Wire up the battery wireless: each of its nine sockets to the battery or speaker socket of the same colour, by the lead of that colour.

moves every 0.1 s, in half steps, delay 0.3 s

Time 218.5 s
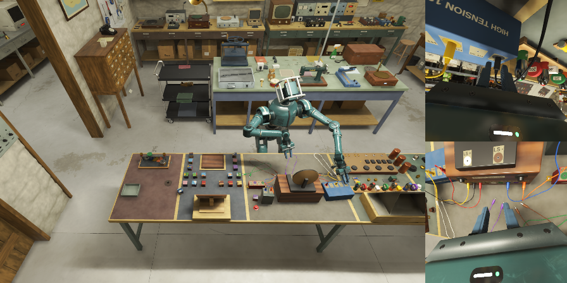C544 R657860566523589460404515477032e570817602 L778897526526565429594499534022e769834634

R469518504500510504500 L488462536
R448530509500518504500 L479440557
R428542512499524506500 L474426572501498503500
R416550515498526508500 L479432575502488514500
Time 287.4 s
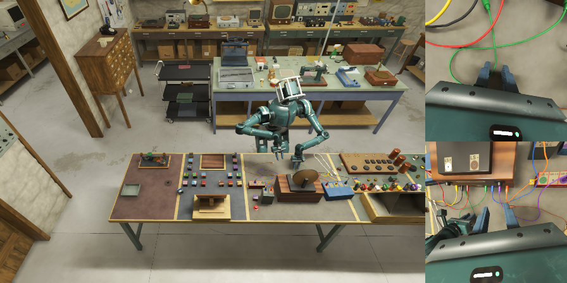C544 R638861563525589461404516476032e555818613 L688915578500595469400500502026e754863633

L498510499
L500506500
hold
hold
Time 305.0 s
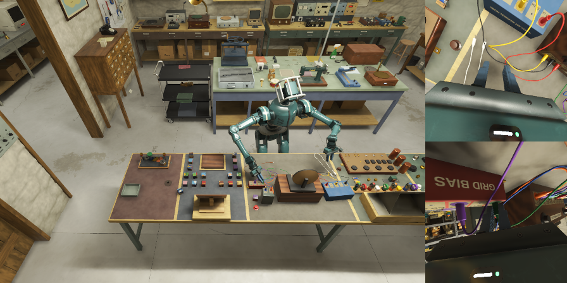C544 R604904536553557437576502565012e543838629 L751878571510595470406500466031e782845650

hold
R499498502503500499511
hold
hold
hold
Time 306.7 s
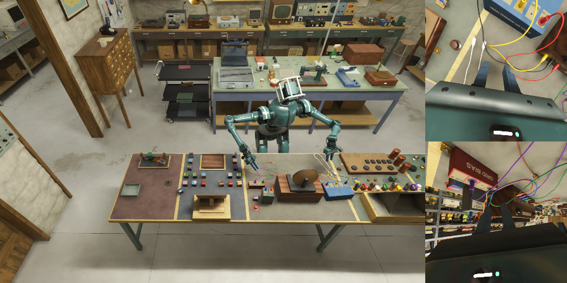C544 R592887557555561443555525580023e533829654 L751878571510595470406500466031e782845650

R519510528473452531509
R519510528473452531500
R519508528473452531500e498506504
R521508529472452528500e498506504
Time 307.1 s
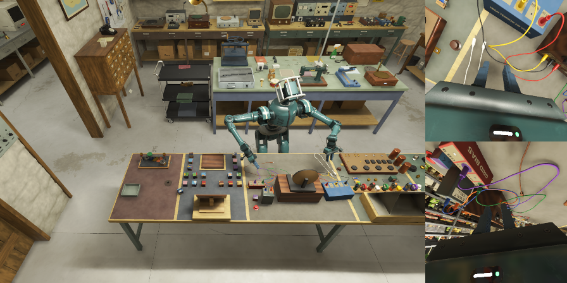C544 R596888563558564450515552584023e533829654 L751878571510595470406500466031e782845650

R521510529471452525500e497502501
R520510531471450525500e497500501
R522510532471450525500e498502499
R524510533470450523500e498502499
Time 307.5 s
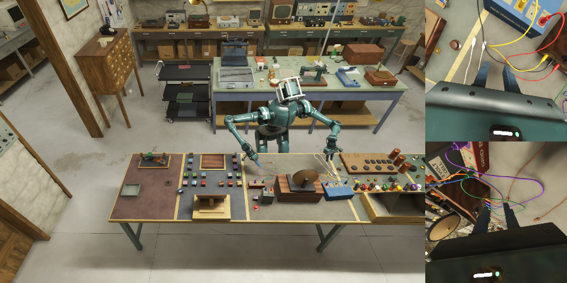C544 R601891569560568457473567569032e533829655 L751878571510595470406500466031e782846650

R524510533471450521500e501500498
R522510532471448521500e502500496
R522510532469448520500e502502496
R522510532469448520500e502502496
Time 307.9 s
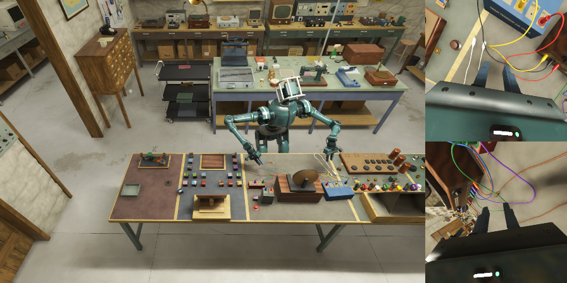C544 R606893576562570465440571536032e533829655 L751878571510595470406500466031e782846650

R521508533470448518500e502502496
R522508532469448516500e501502494
R522510532468446513500e502502492
R521510529468446513500e502502492
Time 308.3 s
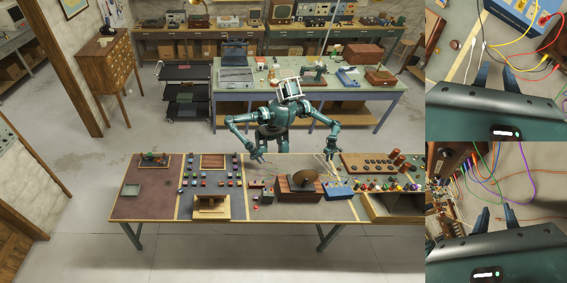C544 R611895583563573474423564493032e533830654 L751878571510595470406500466031e782846650

R521508529468448513500e502502492
R519508528469448511500e502502492
R517508529469446511500
R517508527469446508500
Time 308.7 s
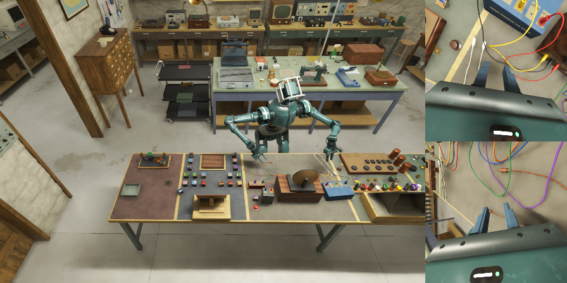C544 R615897590564574482429548448032e534830653 L751878571510595470406500466031e782846650

R518506525468446506500
R517506524468446506500
R517508524469446504500
R517512524471448503500
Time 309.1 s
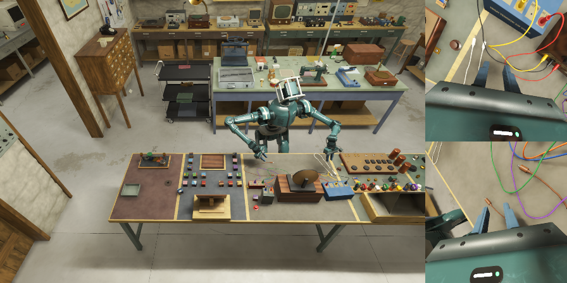C544 R619899596564576490455527415032e534830651 L751878571510595470406500466031e782846650

R518524518476458503500
R520540510486476502500
R518542505496490500500
R513528500e508504472
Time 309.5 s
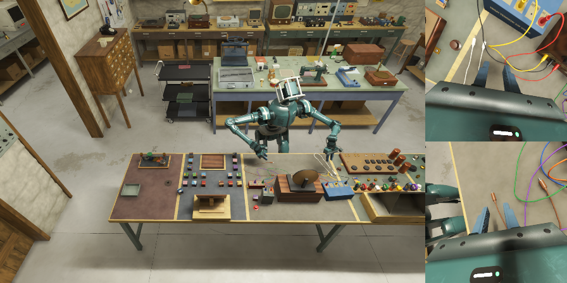C544 R623901601564576498492505400032e535831648 L751878571510595470406500466031e782846650

R505514498e506500485
Re502500496
R500502500
hold
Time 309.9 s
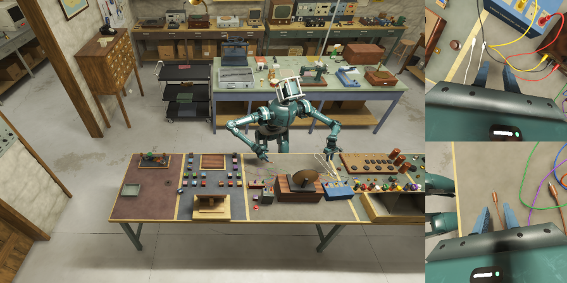C544 R627908602564577500499501400032e537833642 L751878571510595470406500466031e782845650

hold
R512512502
R528526503500498500500e513506462
R539538502e522510448
R542540502497498501500
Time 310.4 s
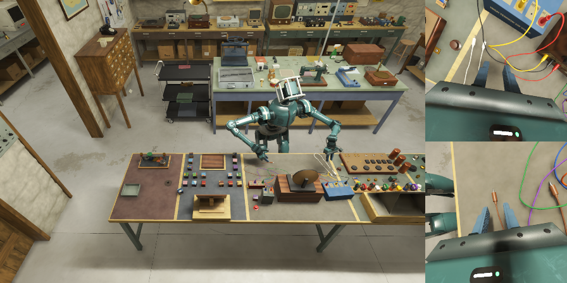C544 R626909602564577500499501400032e537833642 L751878571510595470406500466031e782845650

R534538504
R521526502500500500500
R511516501
R504510500
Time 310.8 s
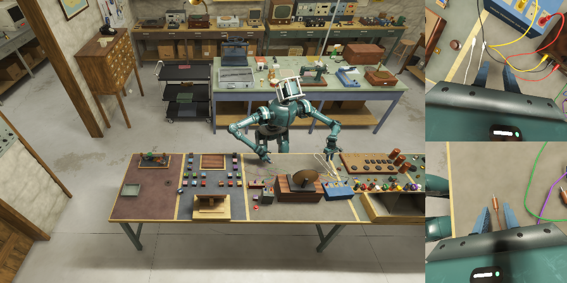C544 R634916603564577500500500400032e541836632 L751878571510595470406500466031e782845650

R502508501
R502508501500500500469
hold
hold
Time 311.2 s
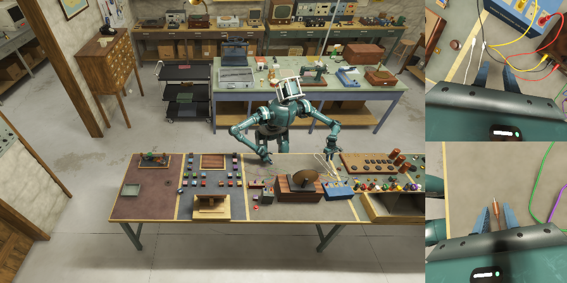C544 R637920603564577500500500400031e544837628 L750878571510595470406500466031e782845650

hold
hold
hold
hold
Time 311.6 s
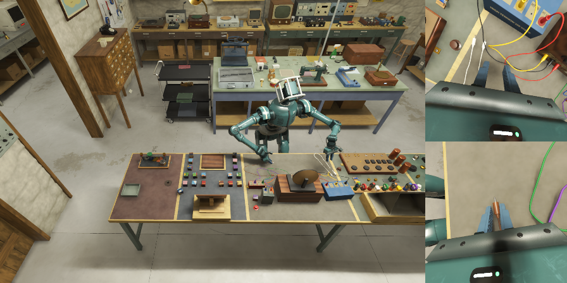C544 R637920603564577500500500400013e544837628 L751878571510595470406500466031e782845650

hold
R498486499
R495458497
R492418498501500498500
R491390500
R491376500500500496500
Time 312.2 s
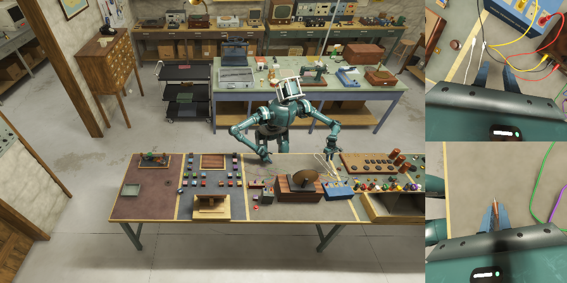C544 R637919603564577500500500400012e543837629 L751878571510595470406500466031e782845650

R491374500501498494500
R492372503502498492500
R492372503501498489500
R491370500500498487500
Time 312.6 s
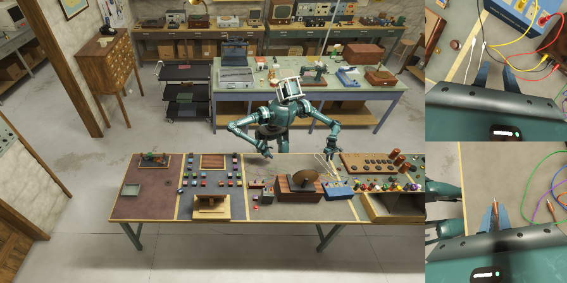C544 R635897603565576500500500400012e538832639 L751878571510595470406500466031e782845650

R491368500501498485500
R491370500503498481500
R488370501502498479500
R487366500500498473500
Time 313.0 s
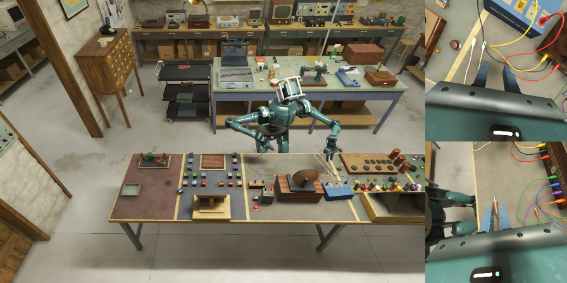C544 R633869603570571501501500400012e535830648 L751878571510595470406500466031e782845650

R487364500500498469500
R486366502503496463500e499504502
R484364501502496461500e501504498
R484362501501498460500e502498492
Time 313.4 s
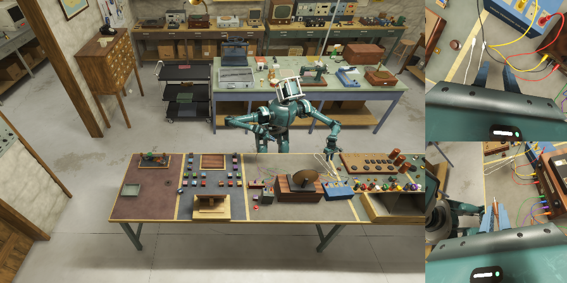C544 R630840603580559502502500400012e534829652 L751878571510595470406500466031e782845650

R484362501501498464500
R482366500502498470500
R482366500502498474500
R484368501499498479500e515472458
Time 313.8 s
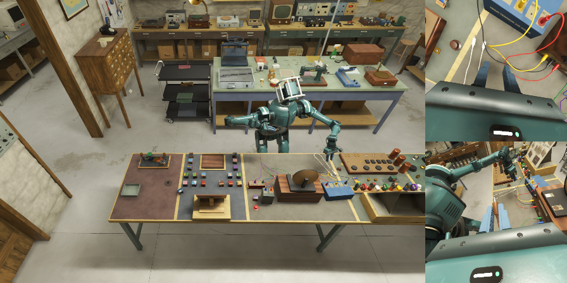C544 R626811604593535505505500400012e534829652 L751878571510595470406500466031e782846650

R484370501500498482500e520460456
R487372500500500487500e523452451
R489376499500500491500e528442454
R494400499e528446463
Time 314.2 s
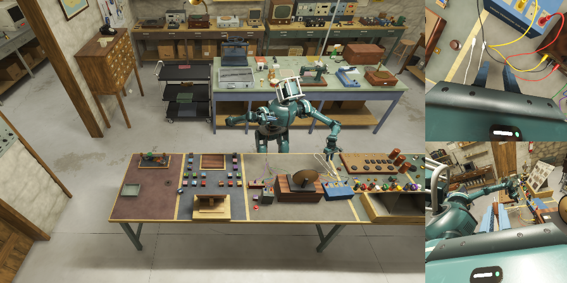C544 R623782604598517506506500400012e536825644 L751878571510595470406500466031e782845650

R497424501e527454469
R500452500e518474478
R501474498e510486489
hold
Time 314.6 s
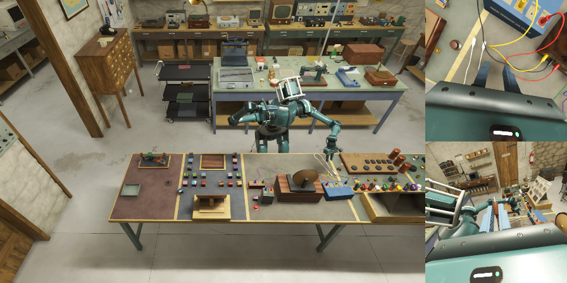C544 R620756605599511507507499400012e542813634 L751878571510595471406500466031e782845650

R500498500
hold
hold
hold
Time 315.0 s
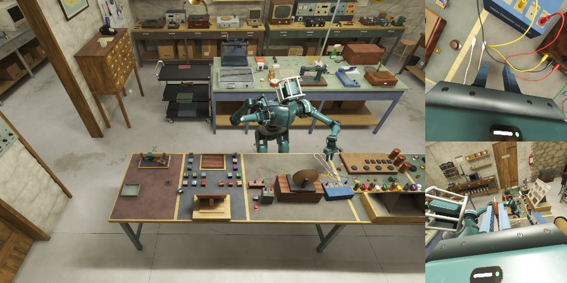C544 R620749605599510507507500400012e545809631 L751878571510595470406500466031e782845650

hold
hold
hold
hold
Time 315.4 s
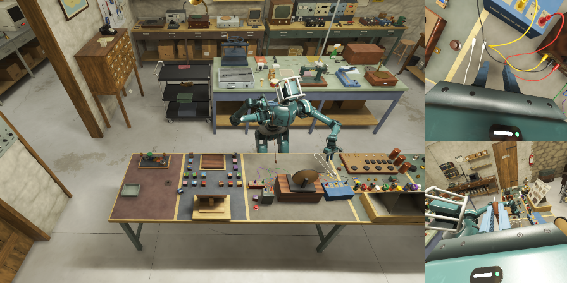C544 R620749605599510507507500400012e545809631 L751878571510595470406500466031e782845650

hold
hold
hold
hold
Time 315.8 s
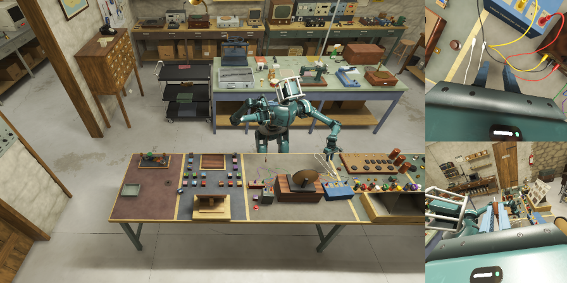C544 R620749605599510507507500400012e545809631 L751878571510595470406500466031e782845650

hold
hold
hold
hold
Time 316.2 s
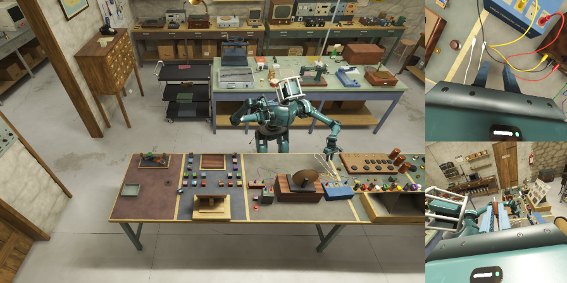C544 R620749605599510507507500400012e545809631 L751878571510595470406500466031e782845650

hold
hold
hold
hold
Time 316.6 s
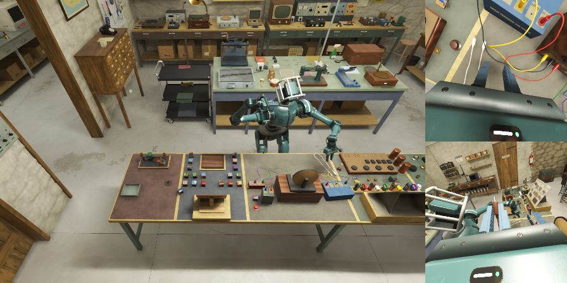C544 R620749605599510507507500400012e545809631 L751878571510595470406500466031e782845650

hold
hold
hold
hold
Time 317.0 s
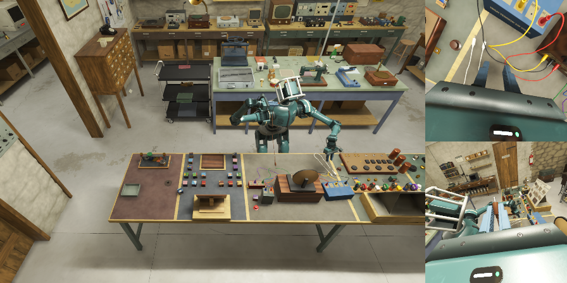C544 R620749605599510507507500400012e545809631 L751878571510595470406500466031e782845650

hold
hold
hold
hold
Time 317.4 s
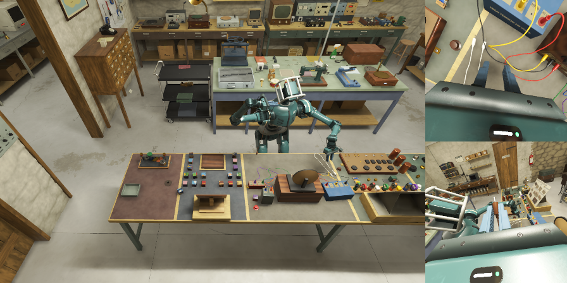C544 R620749605599510507507500400012e545809631 L751878571510595470406500466031e782845650

hold
hold
hold
hold
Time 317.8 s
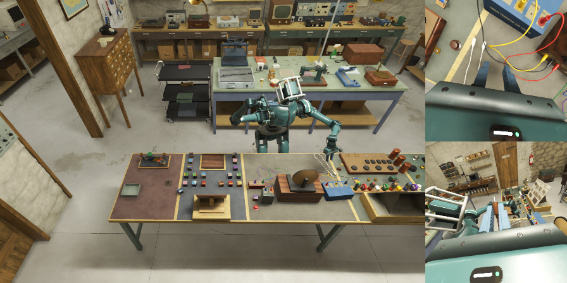C544 R620749605599510507507500400012e545809631 L751878571510595470406500466031e782845650

L508500520502496505500
L513502545504490513500
L495502561508480529500
L470502566512470542500
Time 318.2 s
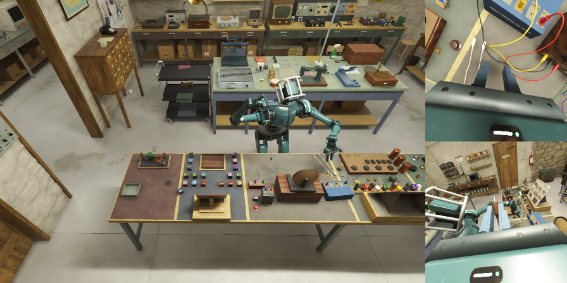C544 R620749605599510507507500400012e545809631 L751878571510595470406500466031e782845650

L443502558518464548500
L424502546524462549500
L414500536528464546500
L407500531531464545500
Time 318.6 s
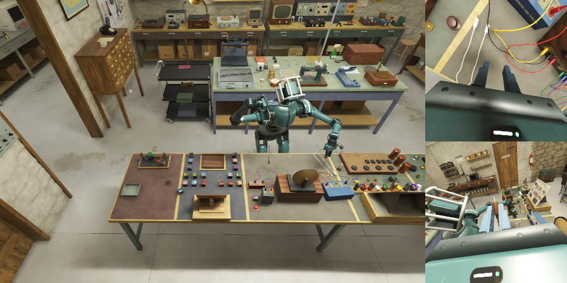C544 R620749605599510507507500400012e545809631 L749879583494597476414483452031e787847659

L398498528533466544500
L389498523537468542500
L376496521537470537500
L371498519535474532500
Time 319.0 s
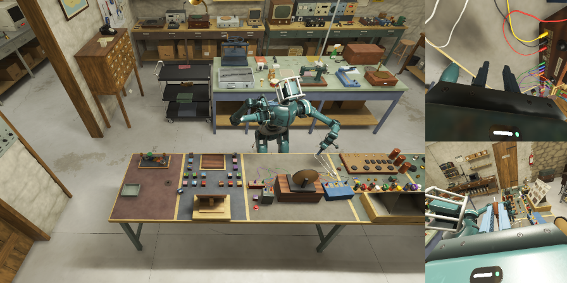C544 R620749604599510507507500400012e545809631 L731879592465593490440469426031e786853659

L366498514533478528500
L368496510528484524500
L370496507523488516500
L369498504519490512500
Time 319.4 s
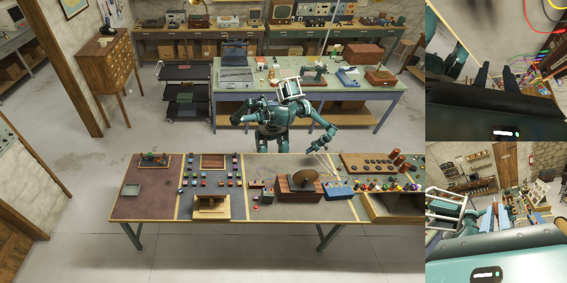C544 R620749605599510507507500400012e545809631 L704878597441580503467479408031e778860652

L371498501515492510500
L372500499511494510500
L375502498508496506500
L378506500506496505500
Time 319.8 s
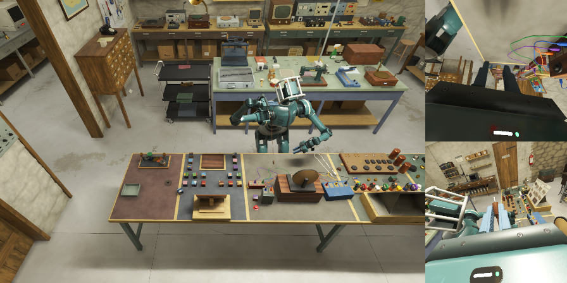C544 R620749605599510507507500400012e545809631 L675878599430570511478493403031e764866642

L402512503
L428518508
L456516506
L477510501
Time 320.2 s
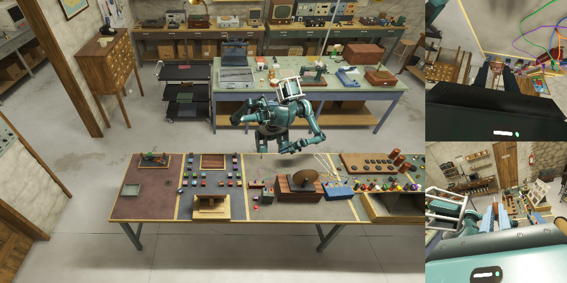C544 R620749604599510507507500400012e545809631 L647878599425565514482500402031e746868633

L491504500
hold
hold
hold
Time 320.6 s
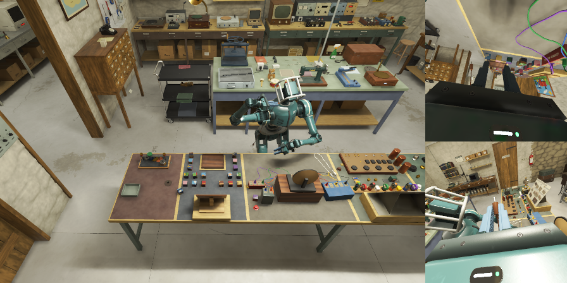C544 R620749605599510507507500400012e545809631 L636881600425565513482500402031e738869631

hold
hold
hold
hold
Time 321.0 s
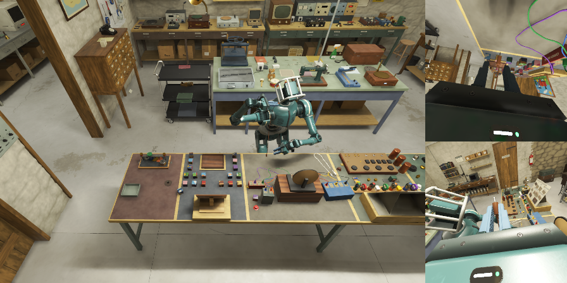C544 R620749605599510507507500400012e545809631 L636881600425565513483500402031e738869631

hold
hold
hold
hold
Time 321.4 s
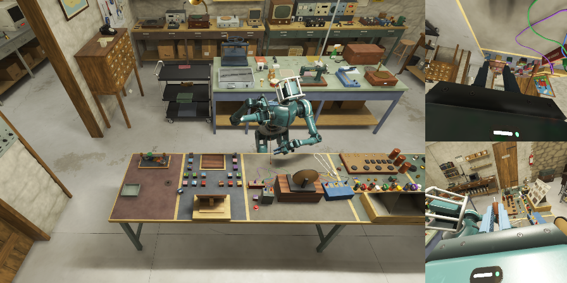C544 R620749605599510507507500400012e545809631 L636881600425565513482500402031e738869631

hold
hold
hold
hold
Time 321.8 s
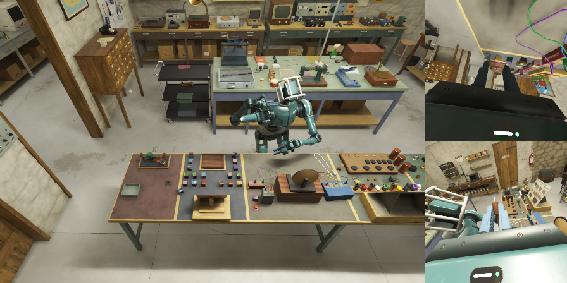C544 R620749605599510507507500400012e545809631 L636881600425565513482500402031e738869631

hold
hold
hold
hold
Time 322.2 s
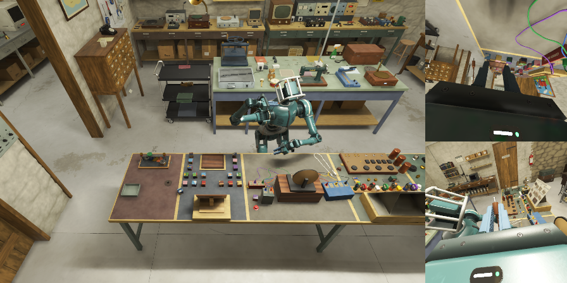C544 R620749605599510507507500400012e545809631 L636881600425565513483500402031e738869631

hold
hold
hold
hold
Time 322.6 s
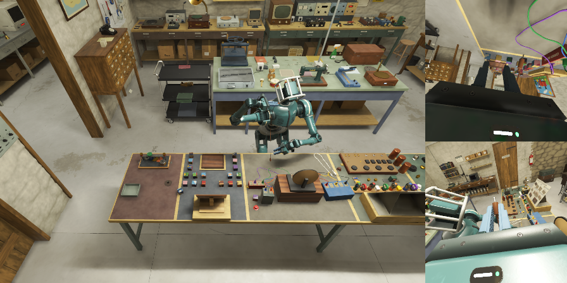C544 R620749605599510507507500400012e545809631 L636881600425565513483500402031e738869631

hold
hold
hold
hold
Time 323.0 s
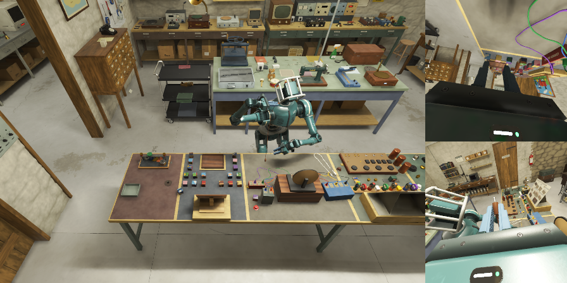C544 R620749605599510507507500400012e545809631 L636881600425565513482500402031e738869631

hold
hold
hold
hold
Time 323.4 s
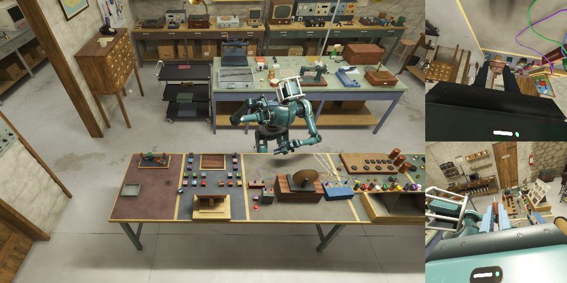C544 R620749605599510507507500400012e545809631 L636881600425565513482500402031e738869631

hold
hold
hold
hold
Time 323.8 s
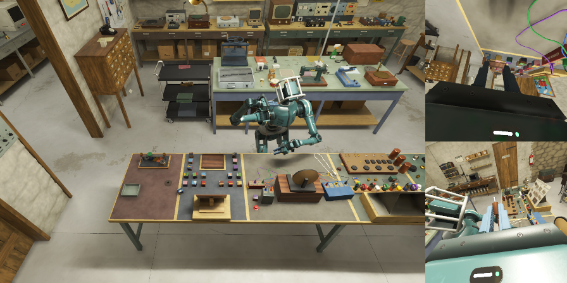C544 R620749605599510507507500400012e545809631 L636881600425565513482500402031e738869631

hold
hold
hold
hold
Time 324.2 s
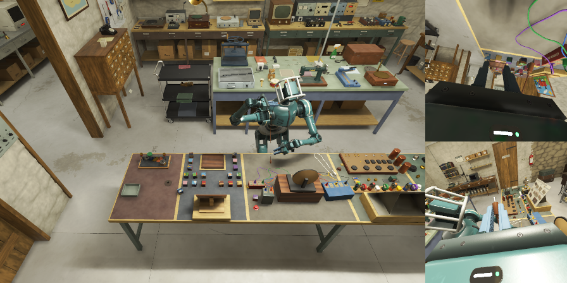C544 R620749605599510507507500400012e545809631 L636881600425565513482500402031e738869631

hold
hold
hold
hold
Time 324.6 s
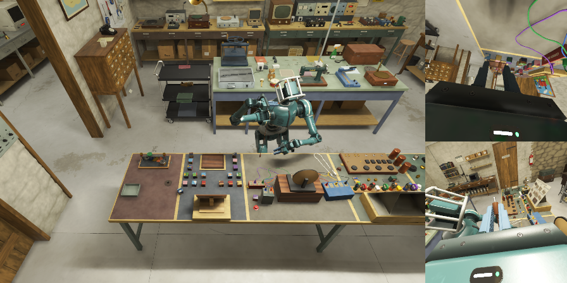C544 R620749605599510507507500400012e545809631 L636881600425565513482500402031e738869631

hold
hold
hold
hold
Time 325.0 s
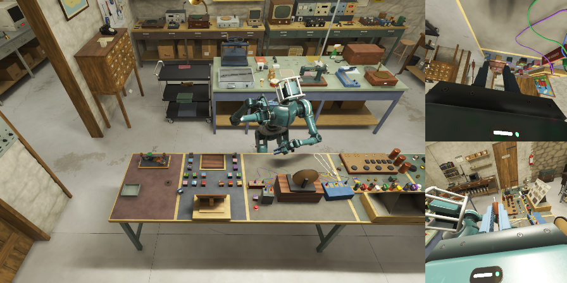C544 R620749605599510507507500400012e545809631 L636881600425565513482500402031e738869631

hold
hold
hold
hold
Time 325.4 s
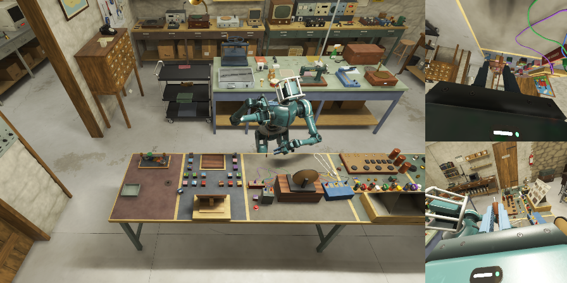C544 R620749605599510507507500400012e545809631 L636881600425565513482500402031e738869631

hold
hold
hold
hold
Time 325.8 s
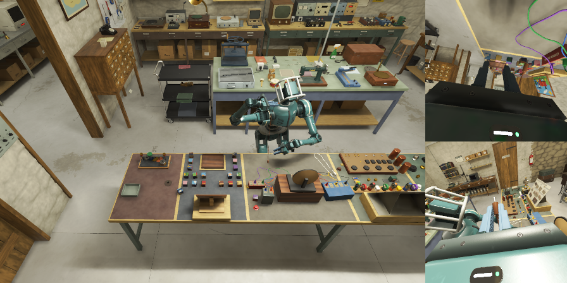C544 R620749605599510507507500400012e545809631 L636881600425565513482500402031e738869631

hold
hold
hold
hold
